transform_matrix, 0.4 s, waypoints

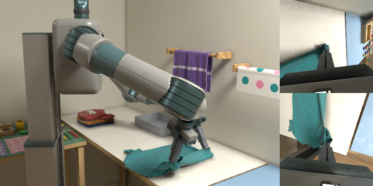R 426 -139 106, -18 29 -94, 47 -81 -34, 2. L 639 119 49, 30 -52 -80, 39 -70 60, 2. Base. Camera 193 -1339 631, 8 98 -20, 100 -8 1
right matrix: 0.863 0.474 -0.178 0.426 0.506 -0.812 0.292 -0.139 -0.006 -0.342 -0.940 0.106; gripper: 0.002
left matrix: 0.872 0.391 0.296 0.639 0.490 -0.701 -0.519 0.119 0.005 0.597 -0.802 0.049; gripper: 0.002
base: 0.000 0.000 0.000

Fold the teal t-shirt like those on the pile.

right matrix: 0.871 0.454 -0.187 0.428 0.491 -0.807 0.329 -0.145 -0.002 -0.378 -0.926 0.099; gripper: 0.004
left matrix: 0.871 0.396 0.292 0.640 0.492 -0.703 -0.514 0.118 0.002 0.591 -0.807 0.050; gripper: 0.000
